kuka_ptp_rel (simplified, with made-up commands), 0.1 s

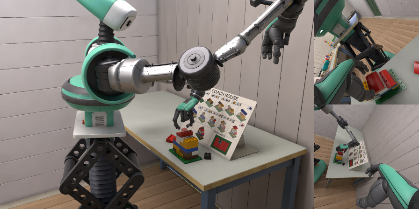R joints 99 43 -47 56 101 -111 -50, 524 -308 1286, 0 1 -100, 27 96 1, 77, tips 15 1 124, 24 93 125, 6 92 125, -10 40 66, -22 39 59. L joints 57 36 -65 94 99 -104 -112, 367 108 914, 2 -10 -100, 97 24 0, 55, tips 15 -12 124, 23 -82 126, 6 -82 125, -10 -40 66, -22 -39 59. Torso joints 316. Base. Camera -20 -1161 1426, 19 94 -30, 98 -20 -1

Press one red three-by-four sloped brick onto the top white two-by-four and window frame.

R: PTP_REL {A1 0.06, A2 0.00, A3 0.01, A4 0.01, A5 0.01, A6 -0.03, A7 0.04}
R: GRIP(77.0)
L: PTP_REL {A1 1.13, A2 -0.32, A3 -1.65, A4 -0.30, A5 0.08, A6 -0.13, A7 0.68}
L: GRIP(36.3)
L: SET_thumb({thumb_x 0.0, thumb_y -2.7, thumb_z 0.0})
L: SET_index({index_x 0.0, index_y 4.0, index_z 0.0})
L: SET_middle({middle_x 0.1, middle_y 3.9, middle_z 0.0})
